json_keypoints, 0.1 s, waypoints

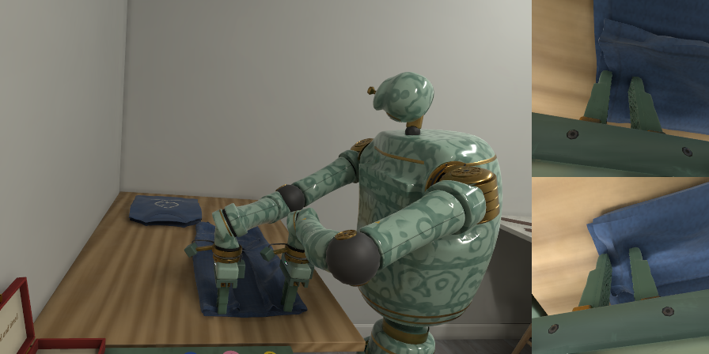R 540 63 817, 0 0 -100, 0 -100 0, 21. L 375 51 817, 8 0 -100, 0 -100 0, 21. Base. Camera 658 964 1319, -20 -96 -19, -98 18 11
{"right": {"points": [540.2, 62.9, 936.7, 540.1, 83.5, 816.7, 540.1, 42.1, 816.7]}, "left": {"points": [365.1, 51.3, 936.5, 374.9, 30.5, 817.0, 375.1, 71.1, 816.8]}, "base": [0.0, 0.0, 0.000]}

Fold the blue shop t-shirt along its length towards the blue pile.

{"right": {"points": [541.7, 63.7, 934.2, 540.7, 82.2, 814.1, 540.5, 43.8, 814.3]}, "left": {"points": [367.3, 50.9, 934.8, 375.3, 31.9, 815.1, 375.7, 69.5, 815.1]}, "base": [0.0, 0.2, 0.000]}
